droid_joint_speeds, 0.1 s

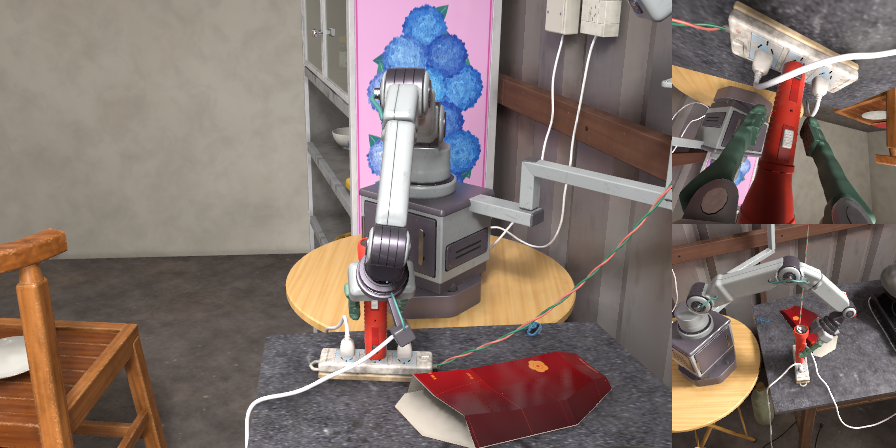R joints -34 64 70 -10 89 170, 332 177 111, -47 -52 -71, 74 -67 0, 46. Camera 1075 845 603, -66 -67 -34, -70 71 -2

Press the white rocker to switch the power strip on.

[-0.01, -0.07, -0.07, 0.02, -0.04, 0.00, 0.54]
